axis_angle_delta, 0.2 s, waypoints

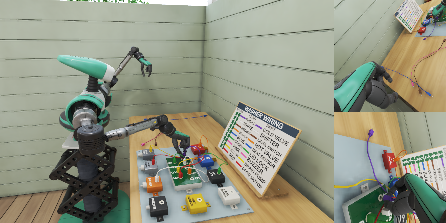R 539 -357 67, 17 -40 -90, 86 51 -6, 2, tips 16 34 124, 16 59 126, 7 45 63, -10 43 56, -22 42 51. L 423 386 380, 0 -1 -100, -85 52 0, 16, tips 15 -25 124, 16 -68 125, 7 -43 74, -10 -40 65, -21 -39 60. Base. Camera 298 -1207 594, 17 93 -32, 98 -18 0

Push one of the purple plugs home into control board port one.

right position: -0.2 0.2 -0.2; rotation: 0.51 0.86 -0.08 0.2; gripper: 0.0; thumb: 0.2 1.7 -0.6; index: 0.3 -1.8 -0.7; middle: 0.0 0.0 -0.1; ring: 0.0 0.0 0.1; little: 0.0 0.0 0.0
left position: 0.0 0.0 0.0; rotation: 0.03 0.04 -1.00 0.5; gripper: 1.5; thumb: 0.0 -0.1 0.0; index: 0.0 0.0 0.0; middle: 0.0 0.0 0.0; ring: 0.0 0.1 -0.1; little: 0.0 0.0 0.0
base: 0.0 0.0 0.0
